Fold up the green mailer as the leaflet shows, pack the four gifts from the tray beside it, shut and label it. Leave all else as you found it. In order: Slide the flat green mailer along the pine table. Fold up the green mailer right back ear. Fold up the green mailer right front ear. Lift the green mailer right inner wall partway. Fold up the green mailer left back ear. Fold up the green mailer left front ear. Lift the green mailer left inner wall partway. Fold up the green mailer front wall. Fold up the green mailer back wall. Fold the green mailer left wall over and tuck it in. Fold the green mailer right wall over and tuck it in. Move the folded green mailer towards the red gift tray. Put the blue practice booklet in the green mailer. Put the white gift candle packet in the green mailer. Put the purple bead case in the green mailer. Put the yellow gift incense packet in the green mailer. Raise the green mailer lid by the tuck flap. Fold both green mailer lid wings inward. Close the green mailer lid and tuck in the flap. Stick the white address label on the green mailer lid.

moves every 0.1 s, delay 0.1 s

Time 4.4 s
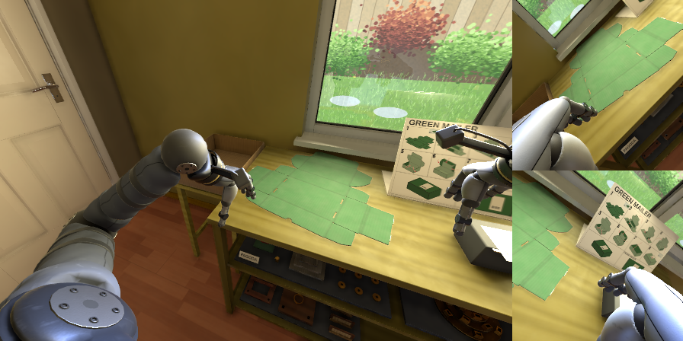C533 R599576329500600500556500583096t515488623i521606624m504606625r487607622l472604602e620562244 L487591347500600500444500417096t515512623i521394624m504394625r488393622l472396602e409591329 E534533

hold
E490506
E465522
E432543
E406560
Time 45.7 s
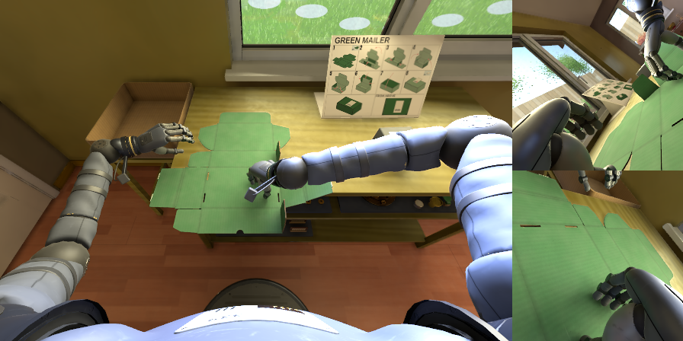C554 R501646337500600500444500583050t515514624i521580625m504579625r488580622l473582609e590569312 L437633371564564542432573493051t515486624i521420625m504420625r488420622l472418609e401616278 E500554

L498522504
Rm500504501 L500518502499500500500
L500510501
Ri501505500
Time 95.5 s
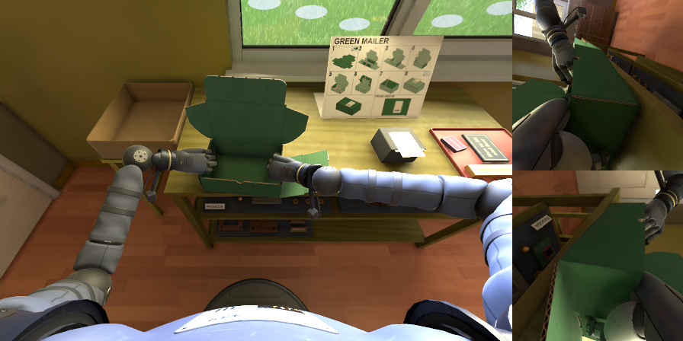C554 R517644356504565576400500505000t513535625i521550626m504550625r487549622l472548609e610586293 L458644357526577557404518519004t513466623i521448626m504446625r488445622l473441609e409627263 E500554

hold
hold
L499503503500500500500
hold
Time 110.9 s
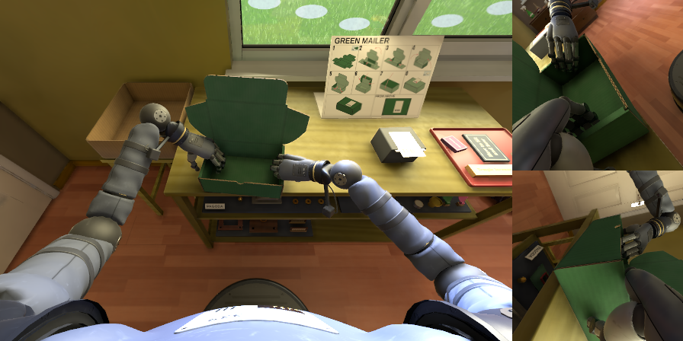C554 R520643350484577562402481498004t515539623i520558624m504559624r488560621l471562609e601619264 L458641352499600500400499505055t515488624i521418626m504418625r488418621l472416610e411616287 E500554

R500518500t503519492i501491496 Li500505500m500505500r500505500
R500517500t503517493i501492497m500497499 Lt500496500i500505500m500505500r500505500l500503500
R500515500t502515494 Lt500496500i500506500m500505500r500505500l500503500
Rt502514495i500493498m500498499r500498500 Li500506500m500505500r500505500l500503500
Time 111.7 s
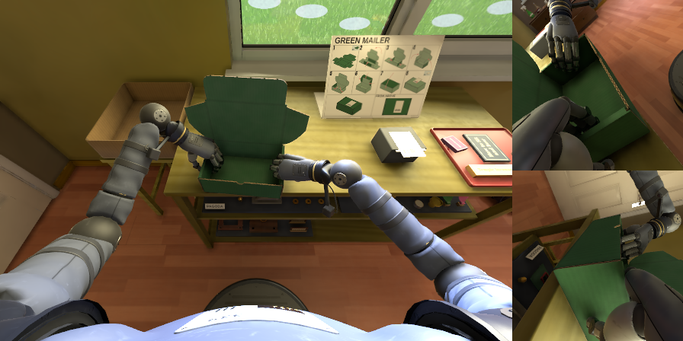C554 R520643350484577562402482497005t515539623i521558624m504559624r488560622l472562610e601619263 L458641352499600500400499505031t515478624i521432626m504431626r488431621l472424610e411616287 E500554

R500509500m500498500 Lt500496500i500506500m500505500r500505500l500504500
R500508500 Lt500496500i500507500m500505500r500505500l500504500
Lt500495500i500507500m500506500r500505500l500504500
R499507500 Lt500495500i500507500m500506500r500505500l500505500
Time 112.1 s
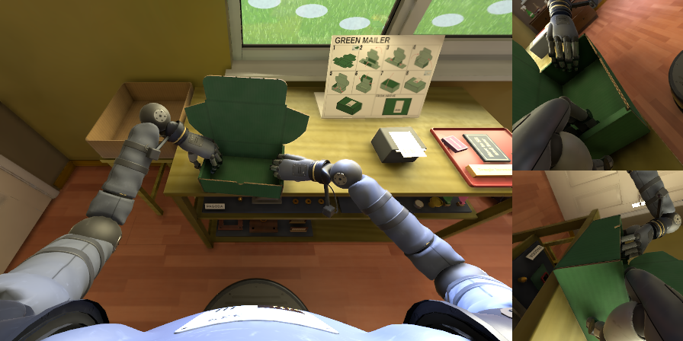C554 R520643350484577562402482497005t515539623i520558624m504559624r488560622l472562610e601619263 L458641352499600500400499505020t515473624i521439626m504437626r488437622l472429610e411616286 E500554

R499506500 Lt500495500i500507500m500506500r500505500l500505500
R500505500 L500501501t500495500i500502499m500506500r500505500l500506500
R500505500 Lt500495500m500506500r500505500l500506500
R500504500 Lt500495500m500501499r500505500l500506500
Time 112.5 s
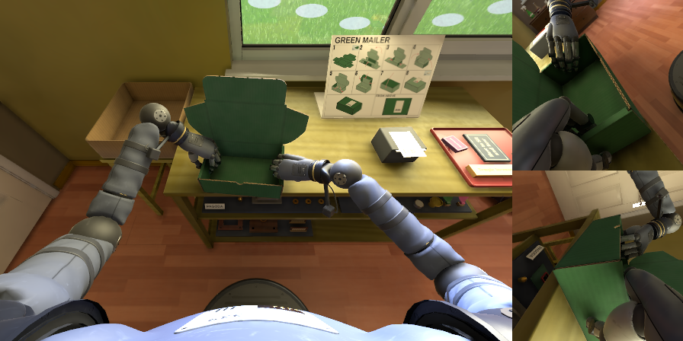C554 R519643350484577562402482497005t516539623i520558624m504559625r488560622l472562610e601619263 L458641352499600500400499505008t515467625i521444626m504443626r488443622l472436610e411616286 E500554

R500503500 Lt500499500i500502500m500502499r500501500l500507500
Rt500512496r500497499 Lt500493498i500505499m500504498r500502499l500510500
R500502500 Lt501487495i500509497m500506497r500504498
R500500500 L499500500t501483493i499510496m500507497l500504499
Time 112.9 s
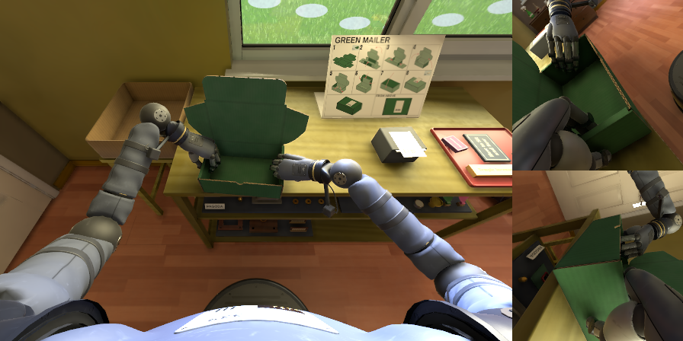C554 R519643350484577562402482497005t515539623i520558625m504559625r488560622l472562610e601619263 L458641352499600500400499506006t515466625i521445626m504444626r487444622l472444610e411615286 E500554

R500493499 L499493501r501503499l501504499
R500485499e500500501 L499485501t502482494
R501478499 L499478500l501503499
R500473499 L499472500e494489508
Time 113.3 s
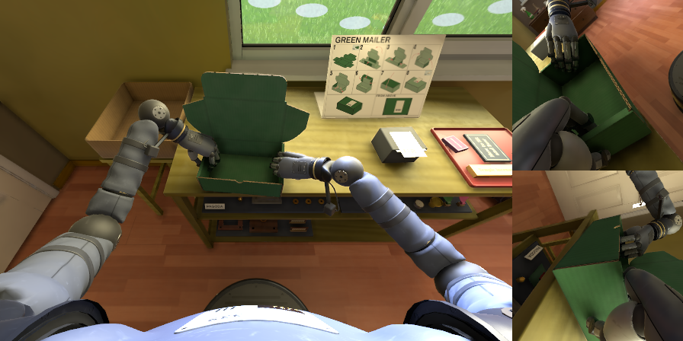C554 R519638350484577562402483497005t515539623i520559625m504559625r487560622l472562610e601618264 L458637352499600500400499506005t515466624i521446625m504445625r488445622l472446610e411614288 E500554

R501469500 L500468500e489484511
R501468500 L500467501e487481512
R500471499 L499470500e486481511
R500474499 L499474500e487481509
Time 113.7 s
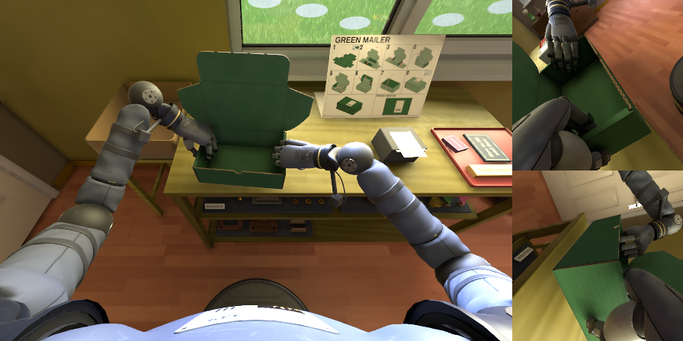C554 R519625350484577562402483497005t515539623i520559625m504559625r487560622l472562610e602615269 L458623352499600500400499506005t515466624i521446625m504445625r488445622l472445610e406606293 E500554

R500480500m500497498l500498499 L499480500e490485507
R500486500 L499485500e493489505
R501493499 L500492500e496494502
hold
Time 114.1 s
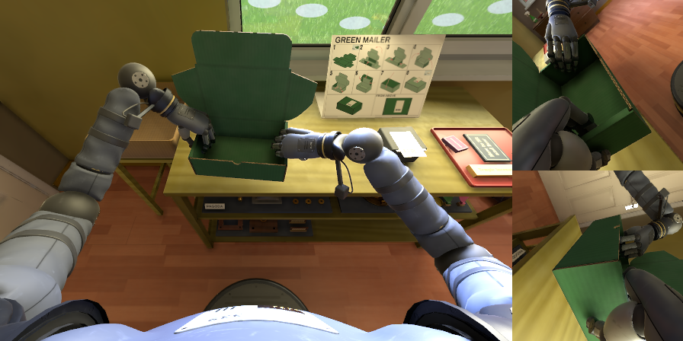C554 R519617350484577562402483497005t515539623i520559625m504559624r487560622l472562609e602613272 L458615352499600500400499506005t515466624i521446625m504445625r488445622l472445610e403601295 E500554

hold
R500500500
hold
B500500496
Rt500512495l499499500 B500500489
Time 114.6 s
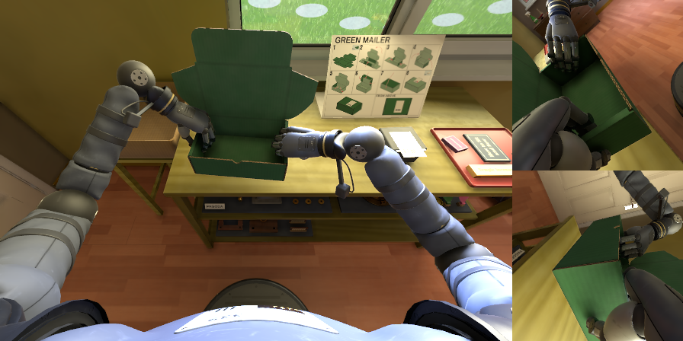C554 R519617350484577562402483497005t515539623i520559625m504559624r487560622l472562609e602614272 L458615352499600500400499506005t515466624i521446625m504445625r488445622l472445610e403601295 E500554

B500500480
B500500472
R502500500 L501500500i500508497m501505498l502503499 B500500464
Rl500498500 B500500457
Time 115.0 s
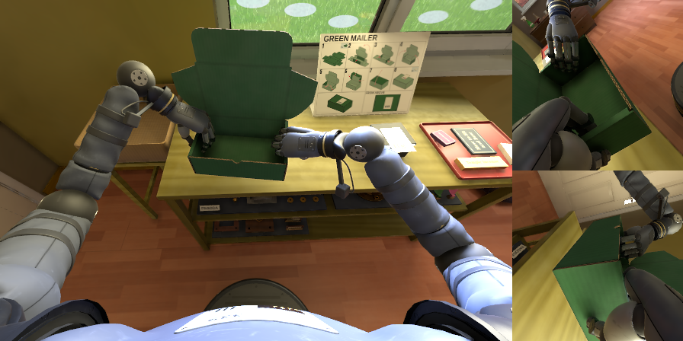C554 R519617350484577562402483497005t515539623i520559625m504559624r487560622l471562609e603614271 L458615352499600500400499506005t515466624i521446625m504445625r488445622l472445610e404601296 E500554

B500500451
R501500499 B500500445
R501500499 B500500439
Rl500497499 L501500500 B500500434
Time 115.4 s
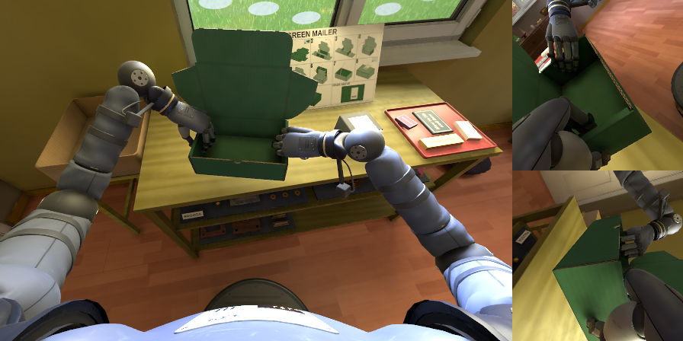C554 R520617350484577562402483497005t515539623i520559625m504560624r487560622l471562610e604613269 L458615352499600500400499506005t516465624i521446625m504445626r488445622l473445610e405601297 E500554

B500500430
R501500499 B500500426
B500500423
B500500421
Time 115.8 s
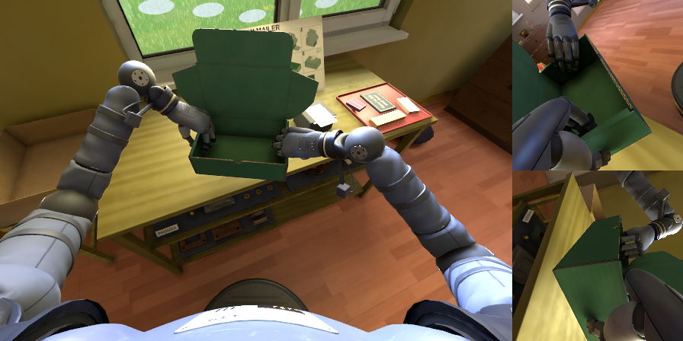C554 R520617349484577562402483497005t515539623i520559625m504559624r487560622l471562609e604613269 L459616352499600500400499506005t515466624i521446625m504445626r488445622l473445610e405601298 E500554

B500500419
B500500419
B500500419
B500500420
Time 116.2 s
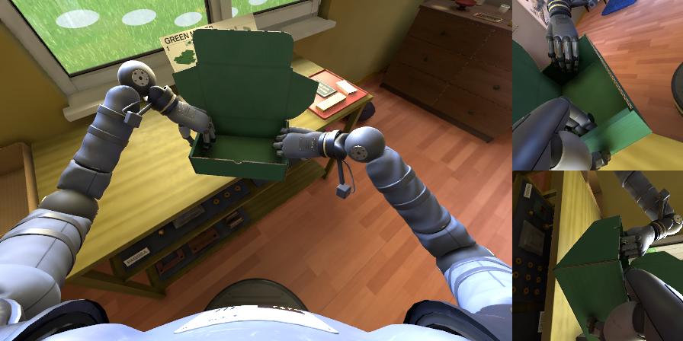C554 R520617349484577562402483497005t515539623i520559625m504559624r487560622l471562609e604613269 L459616352499600500400499506005t515466624i521446625m504445626r488445622l473445610e405601298 E500554

B500500422
B500500425
Lt501482494m500504499l501502499 B500500428
B500500432
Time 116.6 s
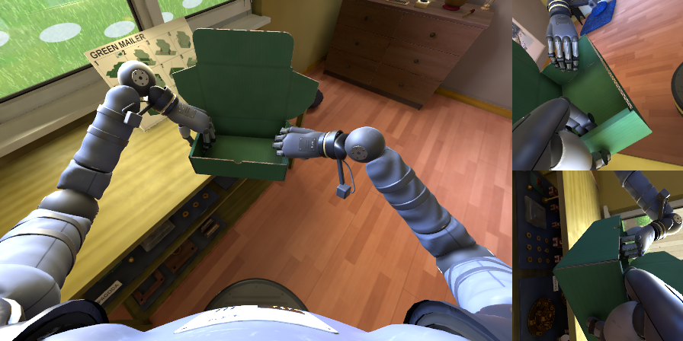C554 R520617349484577562402483497005t515539623i520559625m504559624r487560622l471562609e602613272 L459616352499600500400499506005t515466624i521446625m504445626r488445622l473445610e403601295 E500554

B500500438
B500500443
L499500500 B500500449
Rr500498499l501498500 B500500456
